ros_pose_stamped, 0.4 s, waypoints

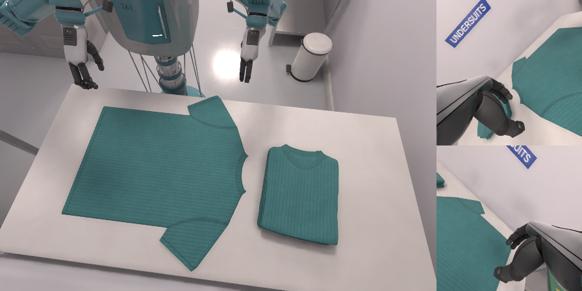R 492 -14 366, 0 0 -100, 100 0 0, 53, tips 15 13 124, 21 81 126, 4 81 125. L 353 423 299, 0 0 -100, -100 0 0, 53, tips 15 -13 124, 21 -81 126, 4 -81 125. Base. Camera 884 389 860, -39 -4 -92, -12 99 1
right_pose: {position: {x: 0.4924, y: -0.0143, z: 0.3656}, orientation: {x: 0.707, y: 0.707, z: 0.001, w: 0.002}}
right_gripper: {position: 0.0531}
right_thumb: {thumb_x: 0.0152, thumb_y: 0.0130, thumb_z: 0.1245}
right_index: {index_x: 0.0210, index_y: 0.0812, index_z: 0.1256}
right_middle: {middle_x: 0.0042, middle_y: 0.0812, middle_z: 0.1254}
left_pose: {position: {x: 0.3531, y: 0.4232, z: 0.2989}, orientation: {x: 0.707, y: -0.707, z: -0.001, w: 0.001}}
left_gripper: {position: 0.0531}
left_thumb: {thumb_x: 0.0153, thumb_y: -0.0131, thumb_z: 0.1245}
left_index: {index_x: 0.0210, index_y: -0.0812, index_z: 0.1256}
left_middle: {middle_x: 0.0042, middle_y: -0.0811, middle_z: 0.1254}
base: {forward: 0.0000, left: 0.0000, turn_left: 0.000}

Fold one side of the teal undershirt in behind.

right_pose: {position: {x: 0.4673, y: -0.0648, z: 0.3002}, orientation: {x: 0.707, y: 0.707, z: -0.001, w: 0.000}}
right_gripper: {position: 0.0413}
right_thumb: {thumb_x: 0.0152, thumb_y: 0.0183, thumb_z: 0.1240}
right_index: {index_x: 0.0210, index_y: 0.0729, index_z: 0.1255}
right_middle: {middle_x: 0.0042, middle_y: 0.0734, middle_z: 0.1253}
left_pose: {position: {x: 0.3476, y: 0.4029, z: 0.2387}, orientation: {x: 0.707, y: -0.707, z: 0.000, w: 0.001}}
left_gripper: {position: 0.0413}
left_thumb: {thumb_x: 0.0153, thumb_y: -0.0182, thumb_z: 0.1240}
left_index: {index_x: 0.0210, index_y: -0.0730, index_z: 0.1255}
left_middle: {middle_x: 0.0043, middle_y: -0.0733, middle_z: 0.1252}
